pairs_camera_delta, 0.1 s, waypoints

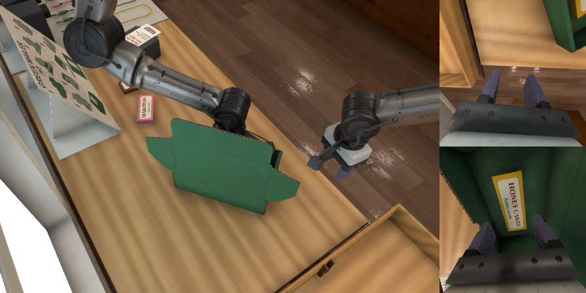R 25 20 936, -2 60 80, -32 76 -57, 72. L 274 43 842, -2 60 80, -44 -72 53, 46. Base. Camera 858, 2 -60 -80

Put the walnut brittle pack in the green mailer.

R: position x=-25 y=-38 z=-3 rotation rx=+0.1 ry=-2.4 rz=-3.2 grip=+3 | L: position x=+0 y=+0 z=+0 rotation rx=+0.0 ry=-0.5 rz=-0.1 | base forward=+0 left=+0 turn_left=+0.0
